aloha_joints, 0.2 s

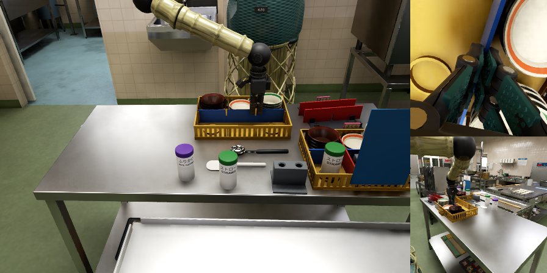R joints 92 25 66 110 -96 -67 -14, 622 30 67, -1 0 -100, -99 -17 1, 3. Torso joints 754. Base. Camera 1756 104 697, -80 -21 -56, -22 97 -4
[1.612, 0.431, 1.147, 1.919, -1.672, -1.175, -0.239, 0.03, 0.754, 0.000, 0.000, 0.000]

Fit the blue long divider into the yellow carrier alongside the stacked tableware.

[1.612, 0.431, 1.147, 1.919, -1.671, -1.174, -0.240, 0.12, 0.754, 0.000, 0.000, 0.000]
